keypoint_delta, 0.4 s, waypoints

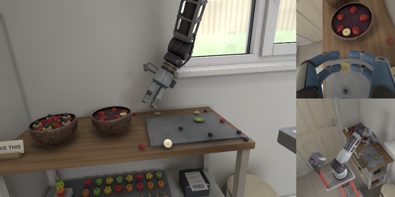R -14 216 627, -55 82 -17, 0 20 98, 19, tips 18 -20 130, 18 15 129, -18 19 131, -18 -19 130. Camera 329, -2 29 96, 100 5 0

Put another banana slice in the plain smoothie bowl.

R357492477542518485541522493t500500500i500500500m500498499r500502499
